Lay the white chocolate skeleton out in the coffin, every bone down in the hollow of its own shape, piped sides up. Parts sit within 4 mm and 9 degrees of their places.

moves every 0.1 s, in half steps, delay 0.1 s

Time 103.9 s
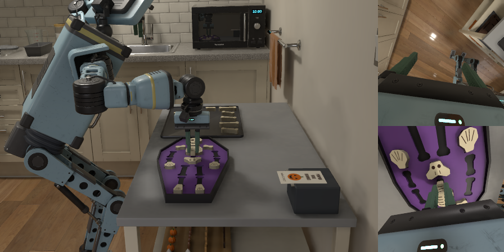C518 R501625578500600500400500506015e426570557 L435557828500600499531499405110e360522828

R500516500
R500514500
R500510500
R500506500
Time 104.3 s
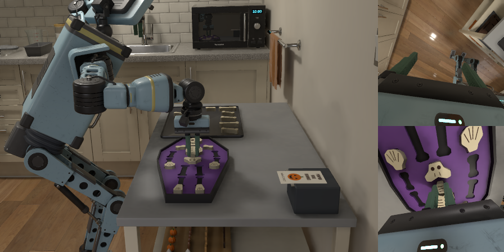C518 R501628578501600500400501506015e426570557 L435557828500600499531499405110e360522828

R500504500
hold
hold
R500502500500500500510
R500502500500500500505
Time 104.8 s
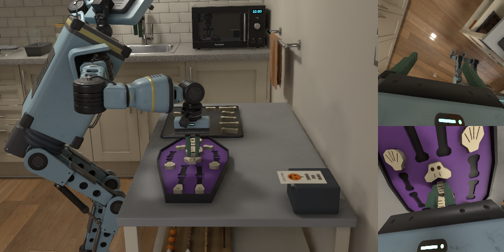C518 R501629578501600500400501506015e426570557 L435557828500600499531499405110e360522828

hold
hold
R500492500
R500478500
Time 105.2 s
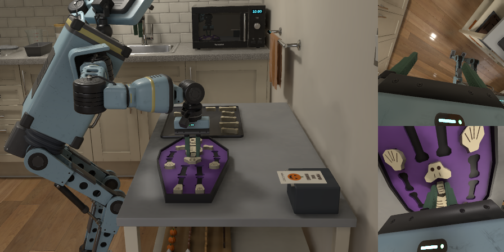C518 R501628578501600500400501506020e426570557 L435557828500600499531499405110e360522828

R504464508500492500500
R510454527500480500500
R523460553500468500500
R536474578500460502500
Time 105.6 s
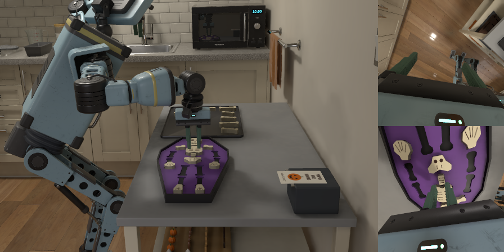C518 R502621582501600500400501496020e427569557 L435557827500600499531499405110e360522828

R543488593500456502500
R544496601500454500500
R544500601500454500500
R542500601500454500500
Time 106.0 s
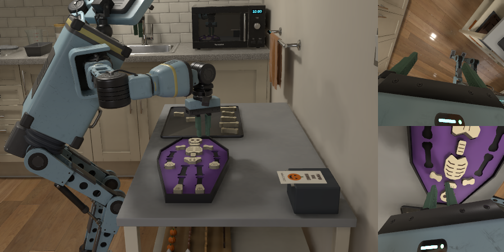C518 R512618605500600500408500460020e447567562 L435557828500600500531499405110e360522828

R544500601502454500500
R544500601502454500500e585488547
R544500601500454500500e585482553
R544500601500454500500
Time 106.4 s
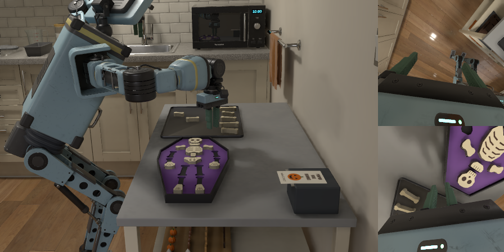C518 R522618626500600500428500431020e466564573 L435557827500600500531500405110e360522828

R544500601500454500500
R544498599500456498500
R544500599500456498500
R542502597500454500500
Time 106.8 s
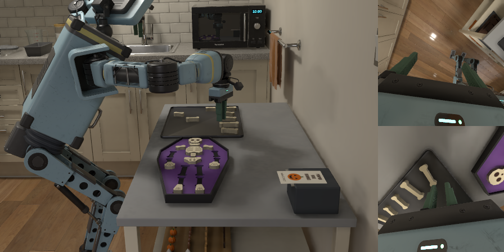C518 R531618648500600500455500411020e482563588 L435557827500600500531500405110e360522828

R537508588500454500500
R532516572502454500500
R523522549502458498500
R512524529500466498500
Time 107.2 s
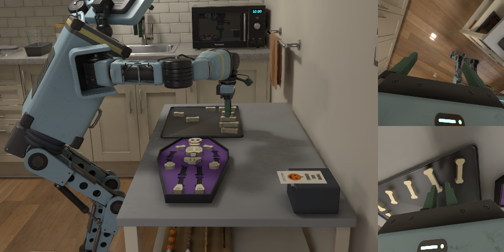C518 R537621663499600500483500401020e490563600 L435557828500600500531499405110e360522828

R505518514500478500500e507502514
R502508504500490500500e502496504
hold
hold
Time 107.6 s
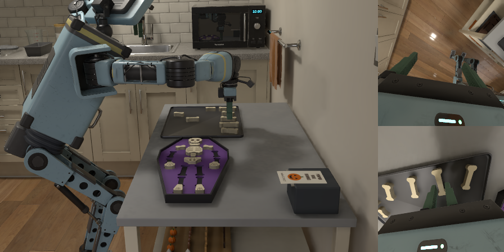C518 R538624666500600500497500400020e492564604 L435557828500600499531499405110e360523828

hold
R500512502500502500503
R500522506
R500528506
